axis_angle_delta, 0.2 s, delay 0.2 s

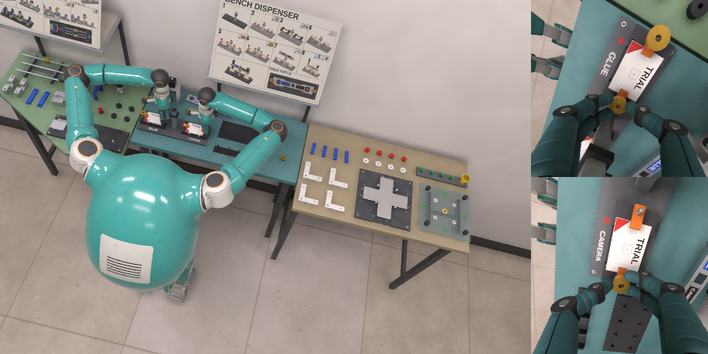R 464 -89 860, 5 1 -100, 96 29 5, 15, tips 0 -17 144, 12 14 145, -12 17 146. L 468 95 862, -4 -3 -100, 91 42 -5, 16, tips 0 17 145, 12 -16 146, -12 -16 146. Base. Camera -600 -367 2462, 49 -1 -87, 21 -97 13

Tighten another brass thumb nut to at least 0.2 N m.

right position: 0.1 0.2 0.1; rotation: 0.00 0.00 -1.00 51.1; gripper: 0.0; thumb: 0.0 1.2 -0.5; index: 0.0 -0.8 -0.2; middle: 0.0 -1.0 -0.3
left position: -0.1 -0.1 0.0; rotation: 0.00 0.00 -1.00 27.2; gripper: 0.0; thumb: 0.0 -1.5 -0.6; index: 0.0 1.2 -0.5; middle: 0.0 1.1 -0.4
base: 0.0 0.0 0.0
